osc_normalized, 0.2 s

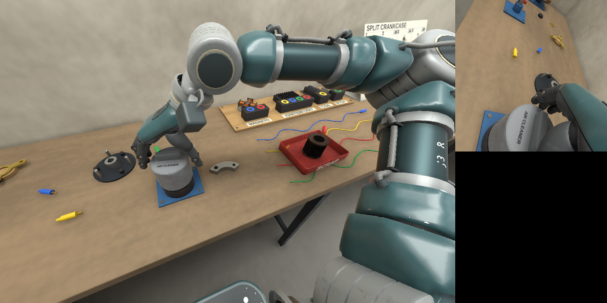R 381 8 94, 0 0 -100, 34 94 0, 96, tips 15 -12 123, 22 106 124, 4 106 125, -12 107 122, -28 104 102. Base. Head -20 45. Camera 129 -31 352, 66 -24 -71, -34 -94 0

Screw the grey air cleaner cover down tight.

[0.000, -0.011, -0.004, 0.003, 0.009, 0.588, -1.00, 0.000, 0.000, 0.000, 0.000, 0.000, 0.000, 0.000, 0.000, 0.000, 0.000, 0.000, 0.000, 0.000, 0.000, 0.000, 0.000, 0.000, 0.000, 0.000, 0.000]
